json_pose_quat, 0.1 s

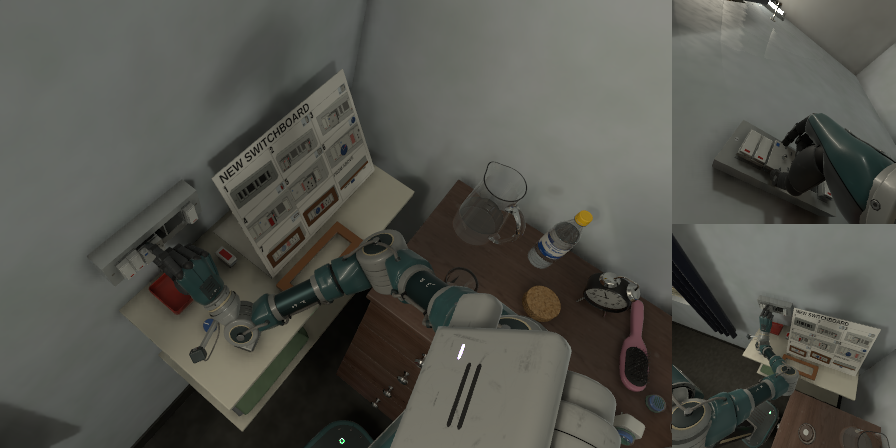R 610 76 199, 96 27 7, -6 -4 100, 24, tips 14 20 124, 15 73 125, 7 45 62, -10 43 56, -22 42 51. Base. Camera 151 142 1011, 31 -40 -86, -66 -74 11
{"arm": {"position": [0.610, 0.076, 0.199], "rotation": [0.434, 0.419, 0.539, 0.587], "gripper": 0.024, "thumb": [0.014, 0.020, 0.124], "index": [0.015, 0.073, 0.125], "middle": [0.007, 0.045, 0.062], "ring": [-0.010, 0.043, 0.056], "little": [-0.022, 0.042, 0.051]}, "base": [0.000, 0.000, 0.000]}

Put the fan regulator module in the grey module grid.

{"arm": {"position": [0.608, 0.075, 0.200], "rotation": [0.432, 0.426, 0.555, 0.569], "gripper": 0.009, "thumb": [0.017, 0.042, 0.119], "index": [0.018, 0.050, 0.119], "ring": [-0.011, 0.043, 0.056], "little": [-0.021, 0.041, 0.051]}}
